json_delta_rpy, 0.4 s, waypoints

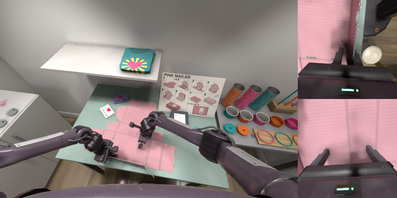R 441 55 16, 4 20 -98, 98 -20 0, 110. L 320 230 38, -4 -17 -98, -98 20 1, 26. Base. Camera 126 2 835, 62 1 -78, 2 -100 0

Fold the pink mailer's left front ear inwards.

{"right": {"position": {"x": -3.7, "y": -1.2, "z": -14.3}, "rotation": {"roll": 0.6, "pitch": -0.1, "yaw": 0.7}}, "left": {"position": {"x": 11.6, "y": 0.2, "z": -0.5}, "rotation": {"roll": 0.0, "pitch": 0.0, "yaw": 0.4}, "grip": 0.45}, "base": {"forward": -0.7, "left": 0.1, "turn_left": 0.0}}
